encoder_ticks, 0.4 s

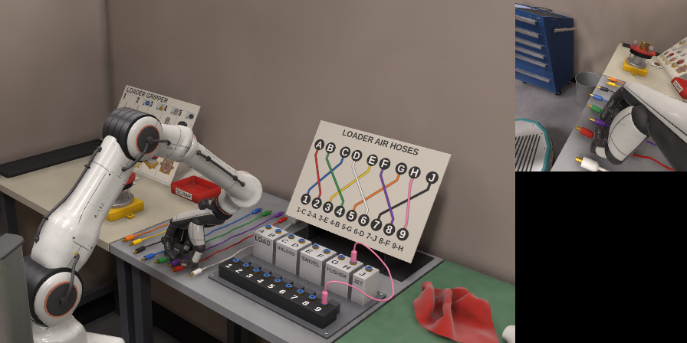R joints 28 35 94 13 90 -126, 539 -100 -1, -32 18 -93, 50 87 0, 7, tips 25 46 155, 25 87 157, 8 61 105, -14 57 94, -31 56 85. Torso joints 467. Base. Camera -938 -658 890, 91 21 -36, 23 -97 2
2367,2449,3115,2192,3069,616,7,25,46,155,25,87,157,8,61,105,-14,57,94,-31,56,85,467,0,0,2048

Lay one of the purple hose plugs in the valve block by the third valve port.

2368,2450,3114,2191,3070,615,0,25,52,155,26,79,157,8,62,105,-14,58,93,-30,56,84,467,0,0,2048
